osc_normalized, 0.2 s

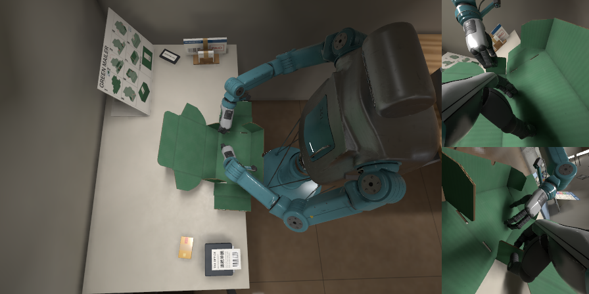R 479 -120 61, 32 -3 -95, 8 100 -1, 0, tips 14 34 108, 20 48 106, 6 48 65. L 444 20 16, 1 -2 -100, -27 96 -2, 77, tips 17 2 124, 22 -89 125, 4 -90 125. Base. Camera 520 364 1218, -3 -32 -95, -100 2 3

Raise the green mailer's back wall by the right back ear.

[-0.077, 0.004, -0.045, -0.013, -0.190, 0.009, 1.00, 0.000, 0.000, 0.000, 0.000, 0.000, 0.000, 0.000, 0.000, 0.000, 0.000, 0.000, 0.000, 0.000, 0.000, 0.000, -0.28, 0.000, 0.000, 0.000, -0.006, 0.006, 0.000, 0.000, 0.000, 0.000, 0.000, 0.000, 0.000]
